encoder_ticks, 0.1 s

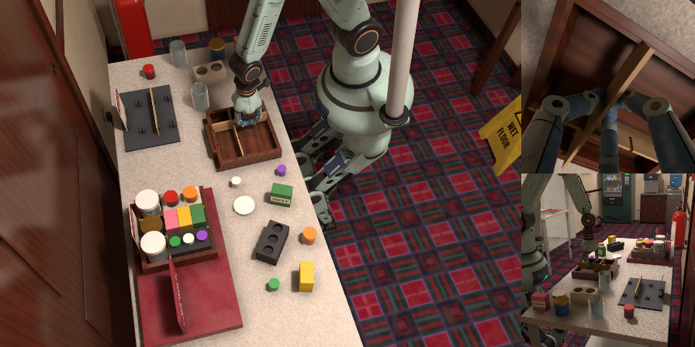R joints -12 19 132 -12 21 -70, 321 63 49, -1 -4 -100, -4 100 -4, 0, tips 0 -10 147, 5 4 145, -5 5 145. Torso joints 255. Base. Camera 502 1058 1260, -12 -54 -83, -97 23 0
1912,2265,3554,1916,2289,1255,0,0,-10,147,5,4,145,-5,5,145,255,0,0,2048

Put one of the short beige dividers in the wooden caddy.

1908,2263,3572,1875,2256,1298,6,0,6,137,-12,-7,133,11,-7,133,255,0,0,2048
